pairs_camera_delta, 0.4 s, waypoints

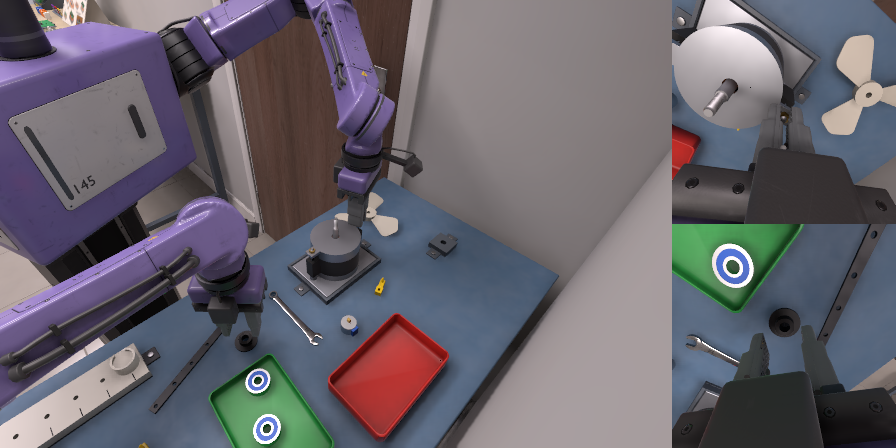R -151 162 548, -1 73 68, -100 -1 0, 35. L 41 -14 668, -2 74 68, 40 -62 68, 9. Base. Camera 544, 1 -73 -68

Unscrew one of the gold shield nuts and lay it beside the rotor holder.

R: position x=+11 y=-67 z=-53 rotation rx=+0.8 ry=-41.4 rz=-38.2 | L: position x=+0 y=+0 z=+0 rotation rx=+0.9 ry=-49.7 rz=-46.1 grip=-9 | base forward=+0 left=+0 turn_left=+0.0
